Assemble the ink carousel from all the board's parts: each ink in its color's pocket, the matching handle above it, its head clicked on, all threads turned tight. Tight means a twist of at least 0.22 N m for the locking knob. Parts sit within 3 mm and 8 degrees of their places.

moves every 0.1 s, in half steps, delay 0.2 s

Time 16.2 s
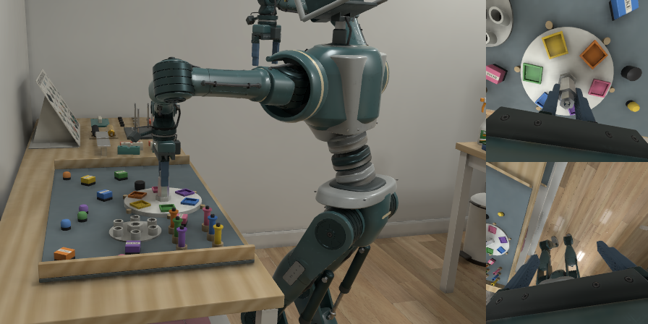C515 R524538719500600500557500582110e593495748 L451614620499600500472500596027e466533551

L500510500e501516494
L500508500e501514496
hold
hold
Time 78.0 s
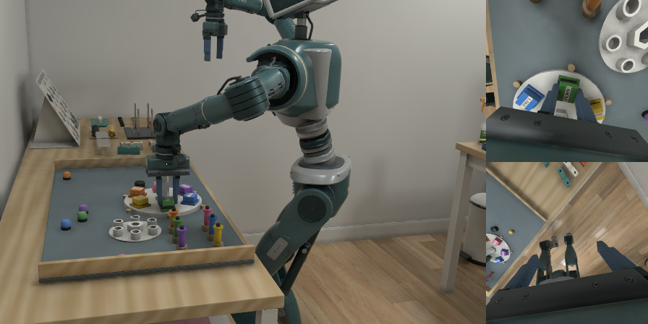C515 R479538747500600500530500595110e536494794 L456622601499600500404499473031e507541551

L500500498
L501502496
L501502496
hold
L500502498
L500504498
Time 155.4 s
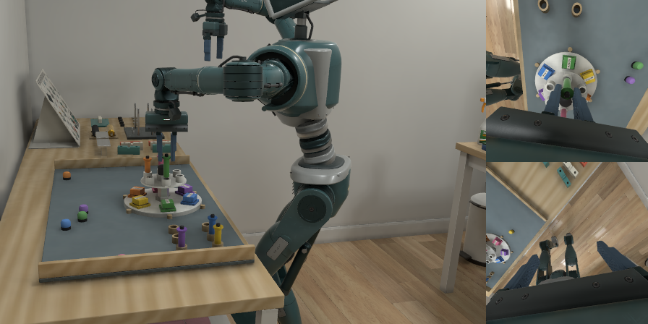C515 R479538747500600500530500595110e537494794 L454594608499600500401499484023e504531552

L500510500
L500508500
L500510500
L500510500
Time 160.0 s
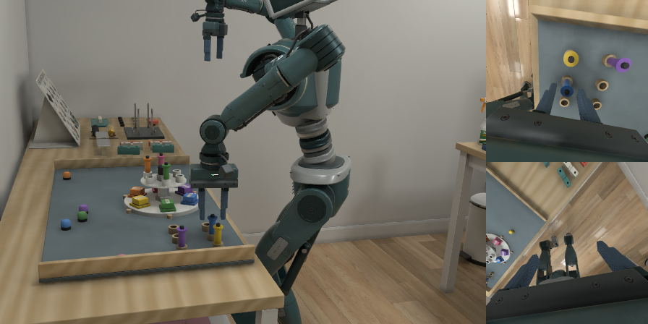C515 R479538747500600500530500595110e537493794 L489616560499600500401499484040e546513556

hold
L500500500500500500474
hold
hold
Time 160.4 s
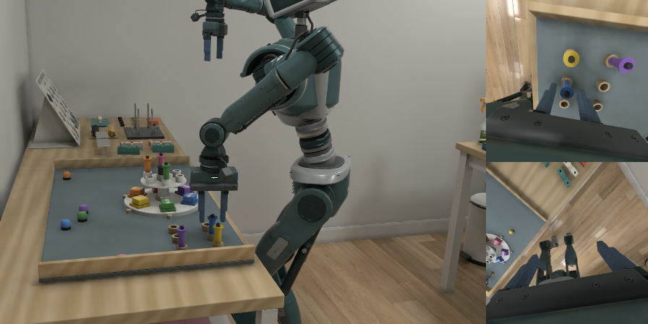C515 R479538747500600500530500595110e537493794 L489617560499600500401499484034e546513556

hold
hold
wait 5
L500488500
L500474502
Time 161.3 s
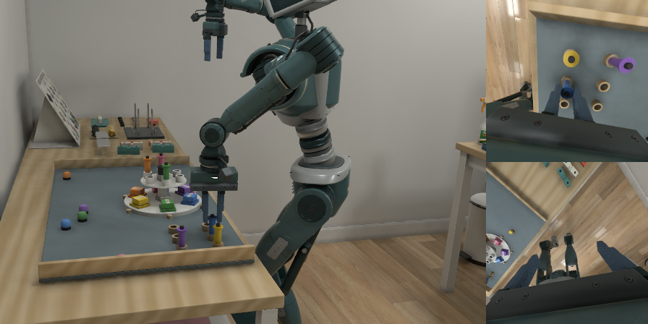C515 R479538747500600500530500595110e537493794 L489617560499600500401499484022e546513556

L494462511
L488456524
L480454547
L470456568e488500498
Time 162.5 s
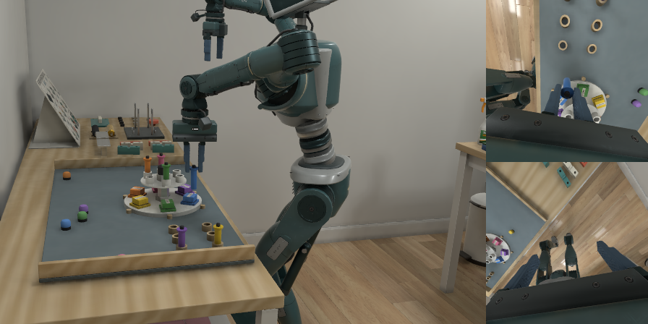C515 R479538747500600500530500595110e536494794 L472594596499600500401499484022e527518552

L467486575
L474496558500500500500
L484510536
L493520517
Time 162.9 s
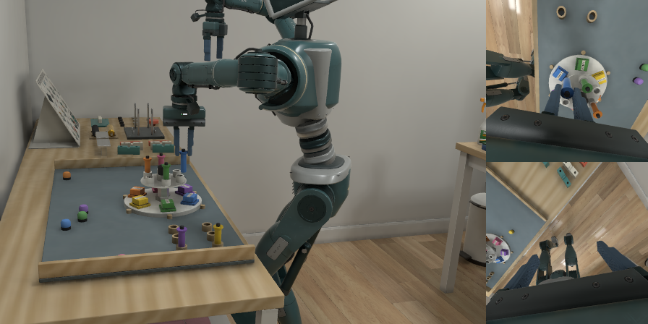C515 R479538747500600500530500595110e537494794 L465590612499600500401499484022e510528551

L499518506
L500512500
L500506500
hold
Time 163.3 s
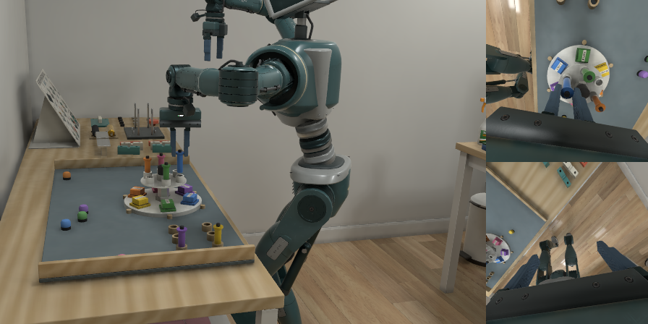C515 R479538747500600500530500595110e537494794 L463593617499600500401499484022e502534553

hold
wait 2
L500502500
L500504500
L500508502
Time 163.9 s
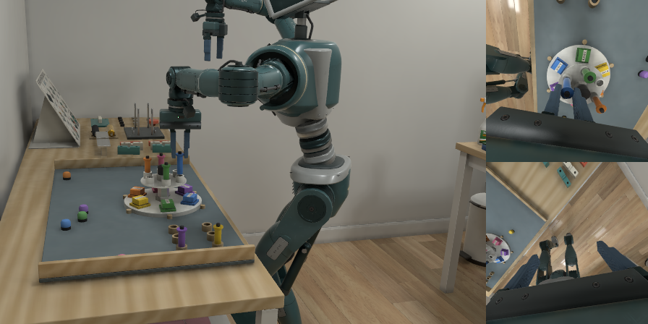C515 R479538747500600500530500595110e537494794 L463593617499600500401499484022e502534553

L500510502
L500510500
L500508500
L500508500
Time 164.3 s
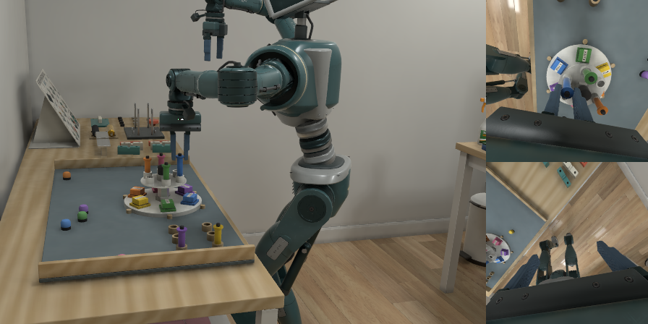C515 R479538747500600500530500595110e537494794 L463595617499600500401499484022e502534553

L500510500
L500510500
L500508500
L500508500
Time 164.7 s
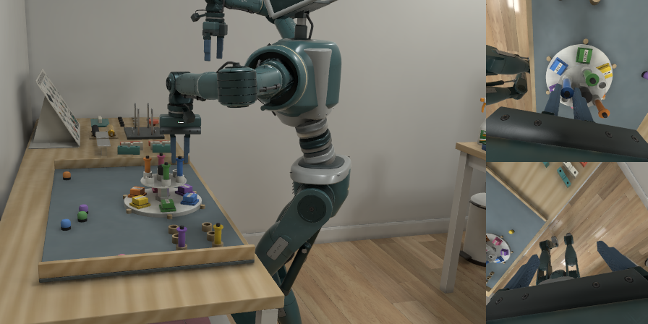C515 R479538747500600500530500595110e537494794 L463597617499600500401499484022e501534553

L500510500
L500508500
hold
hold
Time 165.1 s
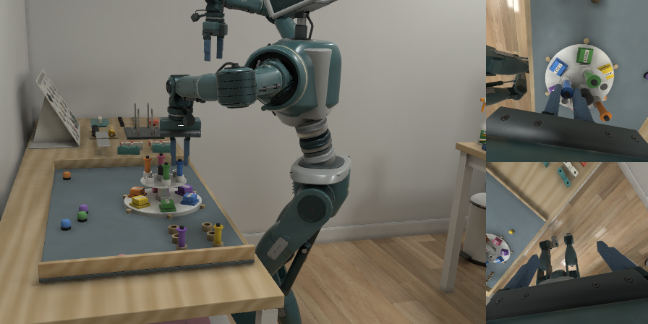C515 R479538747500600500530500595110e537494794 L463599617499600500401499484022e501535553

L500502500500500500511
hold
hold
hold
L500492498
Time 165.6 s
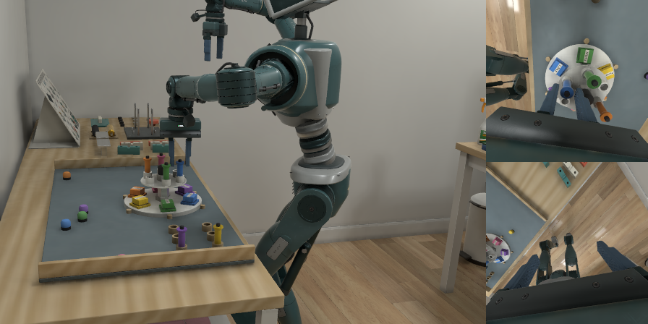C515 R479538747500600500530500595110e537494794 L463599617499600500401499484033e501535553

L498478498
L499460494500498500500
L500442486500494500500
L505450462500492498503
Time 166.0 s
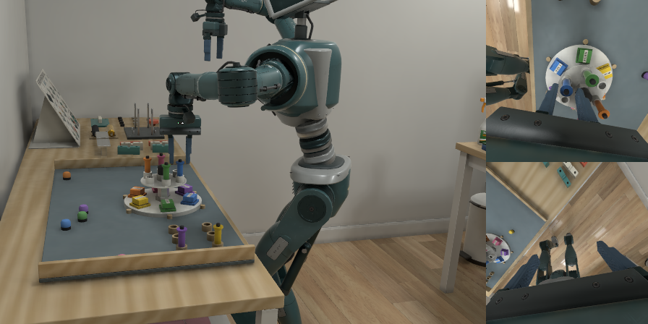C515 R479538747500600500530500595110e537494794 L462595616499600500401499483033e502533553

L508478428500490498500e582450486
L511502404500488500500
L512514397500488500500
L512518397500488500500
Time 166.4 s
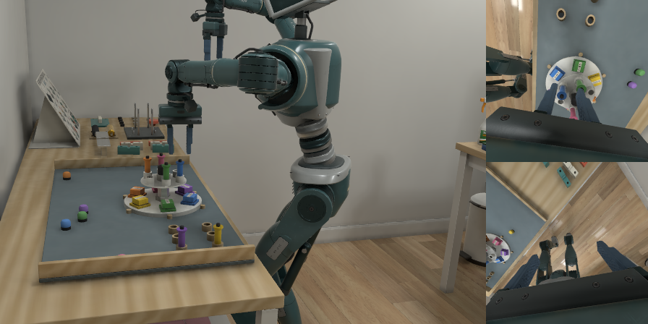C515 R479538747500600500530500595110e536493794 L464589602499600500403500476036e518523551

L510520398500486500500
L510520396498484500504
L510520396498486500500
L512520397498486500500e535494506
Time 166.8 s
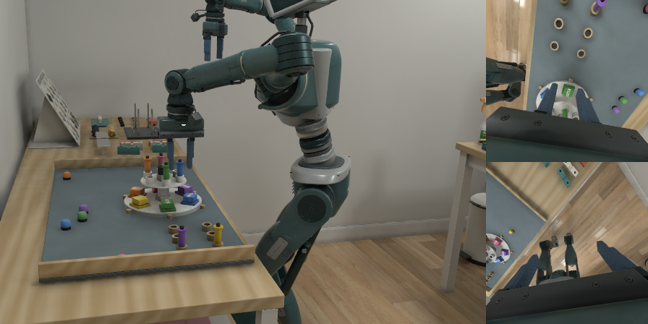C515 R479538747500600500530500595110e537493794 L467592582500600500406500467036e531516552

L512520397500486502500
L510522398500488502500
L510526398498488500500
L510530410498490500500
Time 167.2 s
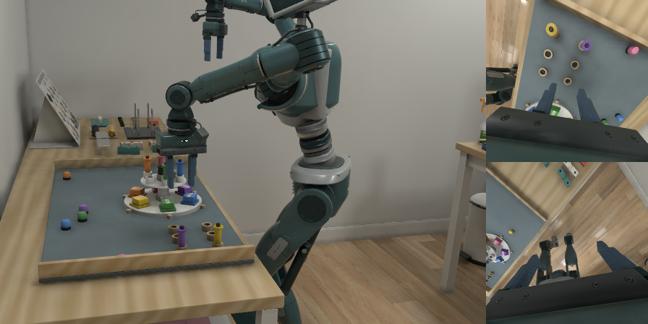C515 R479538747500600500530500595110e537494794 L470598556499600500410499456040e540514554

L508532428498494500500
L504532454
L501532480500498500500
L501526496e495514495
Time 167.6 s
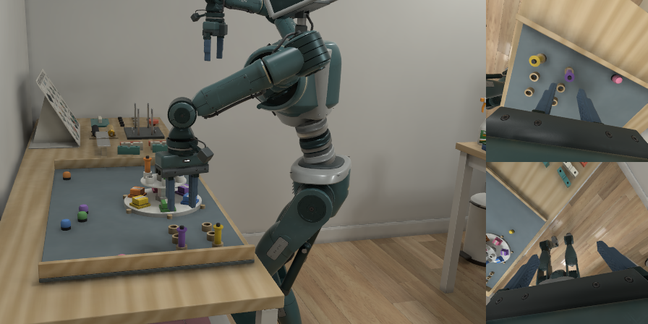C515 R479538747500600500530500595110e537494794 L472604541500600500412499452040e539515554

L500514500
L500508500
hold
hold
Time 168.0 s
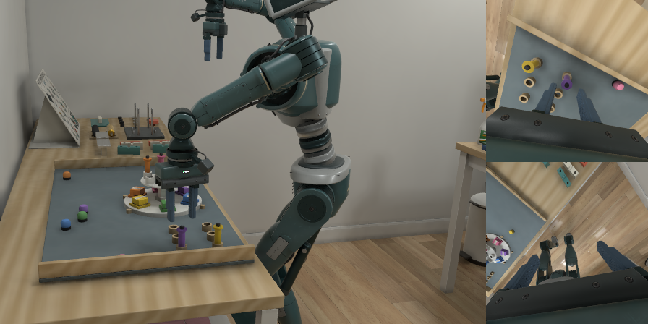C515 R479538747500600500530500595110e537493794 L472609540499600500413499451040e537518553

hold
L500512500
L500528500
L500534500
L500530500
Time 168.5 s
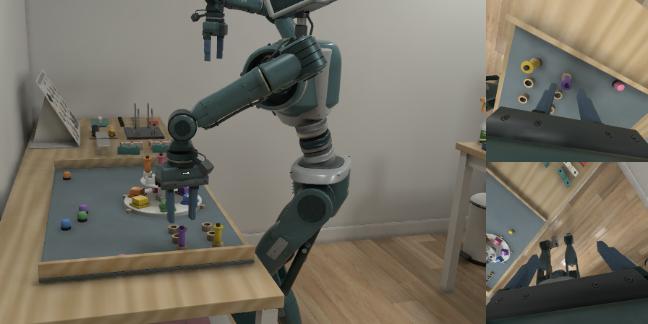C515 R479538747500600500530500595110e537494794 L472611540499600500413499451040e536518552

L500522500
L500514500
hold
L500502500
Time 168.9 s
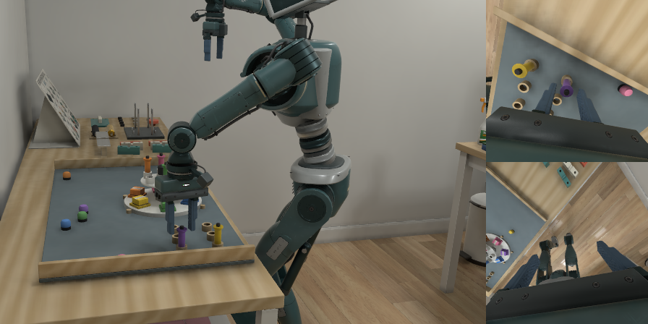C515 R479538747500600500530500595110e537493794 L472617540499600500413499451040e533520552

L500500500498500502474
hold
L500500500500500500500
hold
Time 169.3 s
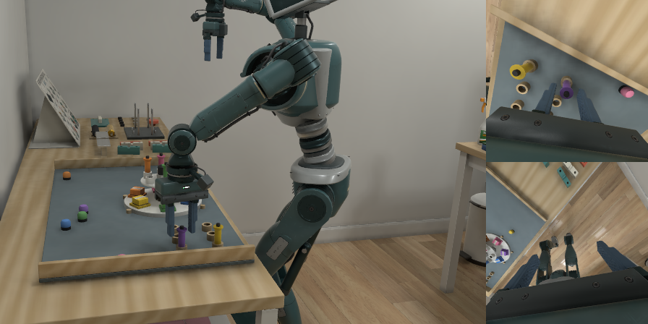C515 R479538747500600500530500595110e537493794 L472617540499600499413499451038e533520552

hold
hold
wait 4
L500486500
L500472502
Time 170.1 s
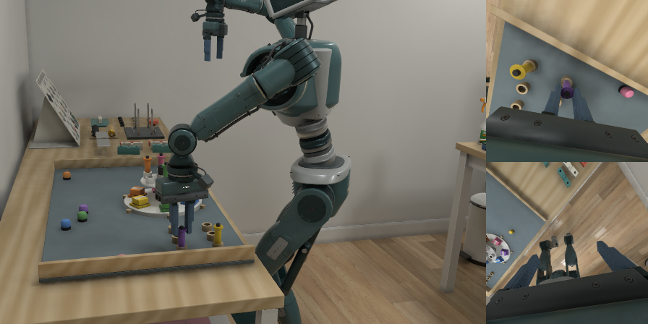C515 R479538747500600500530500595110e537493794 L472617540499600499413499451023e533520552

L499458508
L496448522
L494448548e517486507
L491454574e513488506
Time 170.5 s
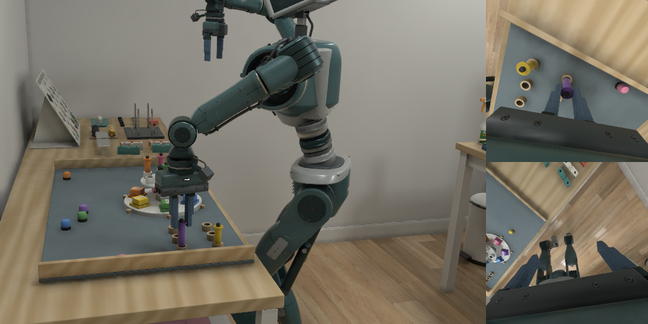C515 R479538747500600500530500595110e537493794 L472610541499600499413499451023e537516553

L489458589e508492503
L487460595
L487462597
L487462597
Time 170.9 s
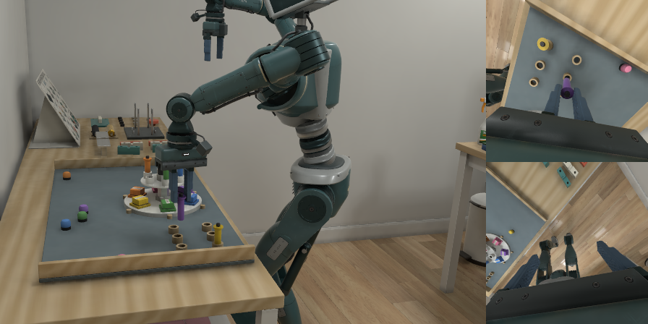C515 R479538747500600500530500595110e537493794 L469600558499600499413498451023e538514554

L487462599
L487462597
L487462597
L487460597
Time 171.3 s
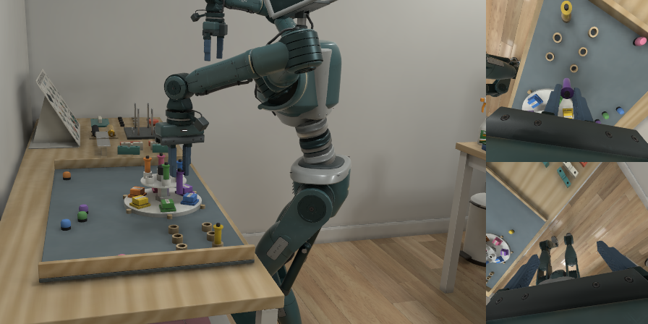C515 R479538747500600500530500595110e537494794 L466591579499600499413498451023e532515553

L487460597e429542490
L487464597e412556495
L487470599e392572504
L487480599
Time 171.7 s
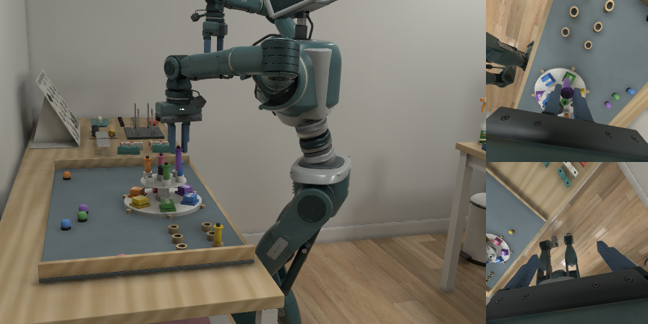C515 R479538747500600500530500595110e536494794 L463582601499600499413498451023e516523551

L485504597
L489530589
L494548560
L496556532
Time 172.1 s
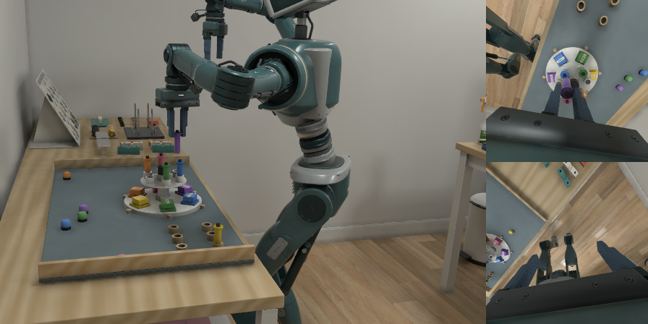C515 R479538747500600500530500595110e537493794 L460580622499600499413499451023e490542558

L500548512
L500534502
L500522500
L500512500
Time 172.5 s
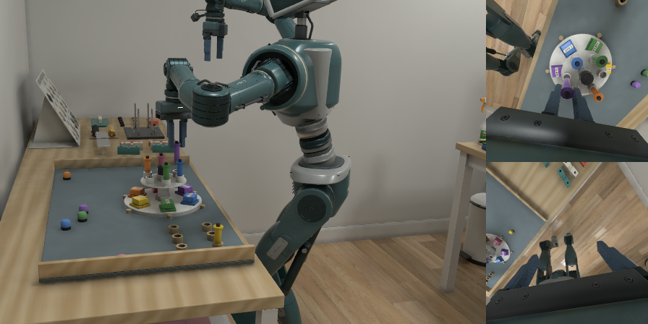C515 R479538747500600500530500595110e537493794 L459590629499600499413499451023e487547560

hold
hold
hold
hold
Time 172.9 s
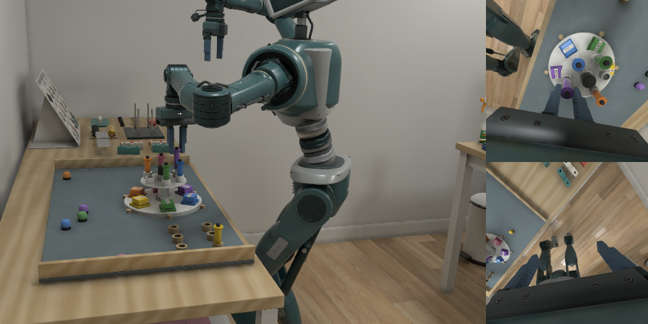C515 R479538747500600500530500595110e537493794 L459593629499600500413499451023e487547560

hold
L500502498
L500506498
L500508498
L498508498
L498510500
L500510500
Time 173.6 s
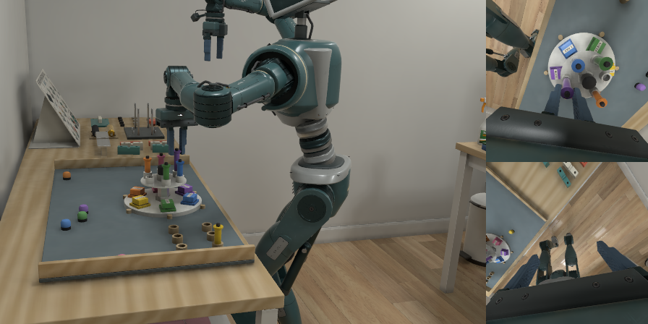C515 R479538747500600500530500595110e537493794 L459595628499600500413499451023e488547559

L500510500
L500510500
L500510500
L500508500
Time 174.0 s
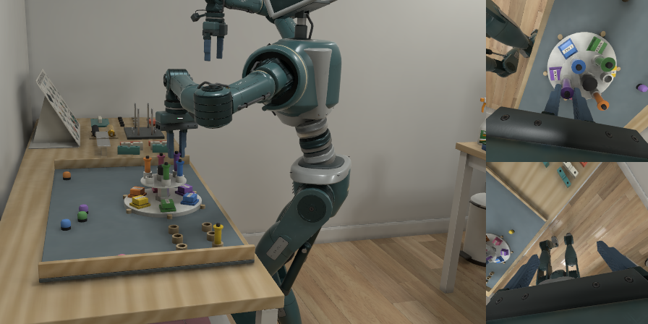C515 R479538747500600500530500595110e537493794 L459597628499600500413499451023e488547559

L500508500502500498500
L500510500
L500508500
hold
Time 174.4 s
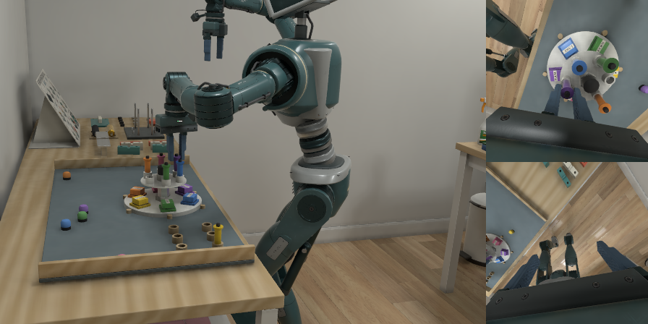C515 R479538747500600500530500595110e537493794 L459599628500600500413500451023e488547559

hold
L500502500500500500510
hold
hold
hold
